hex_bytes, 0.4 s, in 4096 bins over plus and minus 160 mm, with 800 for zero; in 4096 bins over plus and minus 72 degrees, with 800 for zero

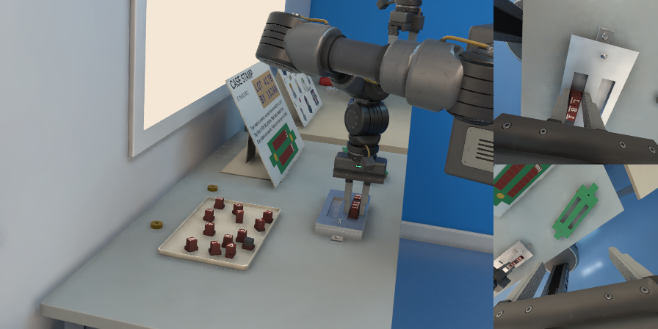R 431 228 1715, 0 100 0, 60 0 80, 110. L 282 522 1332, 0 100 0, -97 0 26, 23. Camera 561, 2 31 95, 100 -7 0

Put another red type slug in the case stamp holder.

80080080080080080000087585C6D5801801863CA4
